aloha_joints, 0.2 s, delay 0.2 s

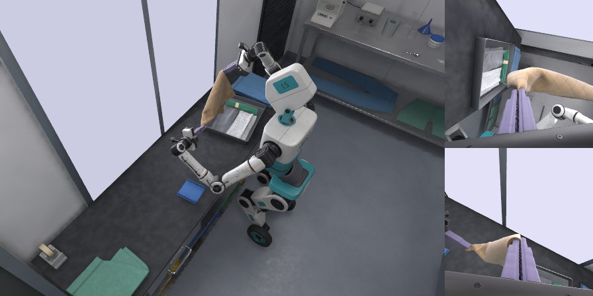R joints 117 6 -46 74 69 -109 39, 504 11 523, 65 30 -69, 43 -90 0, 2. L joints 38 40 4 87 116 -99 58, 479 235 255, 10 -97 -23, 38 -18 91, 2. Torso joints 253. Base. Camera -290 1231 1639, 33 -53 -78, -81 -58 6
[0.659, 0.706, 0.078, 1.516, 2.023, -1.727, 1.021, 0.02, 2.045, 0.102, -0.797, 1.299, 1.213, -1.905, 0.682, 0.02, 0.253, 0.000, 0.000, 0.000]

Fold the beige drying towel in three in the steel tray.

[0.660, 0.703, 0.077, 1.519, 2.015, -1.727, 0.998, 0.00, 2.055, 0.101, -0.803, 1.272, 1.238, -1.899, 0.666, 0.01, 0.253, 0.000, 0.000, 0.000]
